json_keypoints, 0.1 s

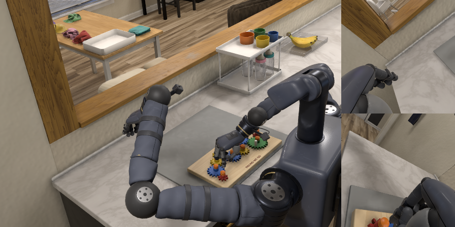R 390 -82 94, 14 21 -97, 54 80 25, 0, tips 21 44 80, 18 46 124, 6 43 75, -10 40 67, -22 39 60. L 540 158 321, 0 0 -100, -99 13 0, 96, tips 15 12 123, 21 -106 124, 4 -106 125, -13 -107 122, -28 -104 102. Base. Camera -274 998 1109, 55 -66 -52, -80 -59 -10
{"right": {"points": [373.3, -107.2, 210.2, 384.9, -90.1, 91.5, 395.7, -74.1, 96.6], "thumb": [21.1, 43.9, 80.3], "index": [17.7, 45.7, 123.7], "middle": [5.8, 43.3, 74.5], "ring": [-10.3, 40.1, 66.6], "little": [-22.4, 38.7, 59.8]}, "left": {"points": [539.1, 158.4, 440.9, 482.1, 166.0, 320.6, 597.0, 150.4, 321.2], "thumb": [15.1, 12.0, 123.1], "index": [21.1, -105.7, 124.2], "middle": [4.0, -106.2, 125.3], "ring": [-12.5, -106.9, 121.5], "little": [-28.1, -104.4, 102.2]}, "base": [0.0, 0.0, 0.000]}

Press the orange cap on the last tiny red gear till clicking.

{"right": {"points": [370.7, -90.0, 240.0, 376.6, -82.0, 120.0, 387.7, -65.6, 123.3], "thumb": [21.3, 44.5, 80.3], "index": [17.6, 47.0, 123.8], "middle": [5.9, 43.4, 75.2], "ring": [-10.4, 40.1, 66.5], "little": [-22.4, 38.9, 60.1]}, "left": {"points": [539.4, 159.5, 439.9, 482.4, 167.0, 319.7, 597.3, 151.4, 320.2]}}
